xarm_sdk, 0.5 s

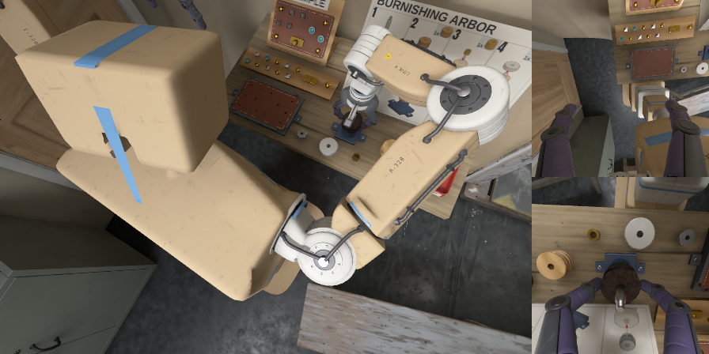R 395 -175 84, 0 0 -100, -6 100 0, 51, tips 0 -34 146, 0 34 147. L 309 269 359, 0 0 -100, 0 -100 0, 126, tips 0 75 146, 0 -74 147. Base. Camera -3 -258 848, 16 26 -95, 53 -84 -14
right.set_servo_cartesian([394.7, -175.1, 84.1, 179.9, 0.0, -176.8])
right.set_gripper_position(343)
right.move_thumb(0.0, -33.8, 146.1)
right.move_index(0.0, 33.7, 146.5)
left.set_servo_cartesian([309.1, 268.7, 358.5, 179.9, 0.1, 0.0])
left.set_gripper_position(850)
left.move_thumb(0.0, 74.6, 146.0)
left.move_index(0.0, -74.1, 146.5)
base.move(0.0, 0.0, 0.0)

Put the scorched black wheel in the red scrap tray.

right.set_servo_cartesian([394.3, -175.2, 117.6, 179.9, 0.0, -177.3])
right.set_gripper_position(238)
right.move_thumb(0.0, -14.8, 141.1)
right.move_index(0.0, 8.4, 139.7)
left.set_servo_cartesian([309.0, 268.6, 358.6, 179.9, 0.1, 0.0])
base.move(0.2, -0.2, 0.0)
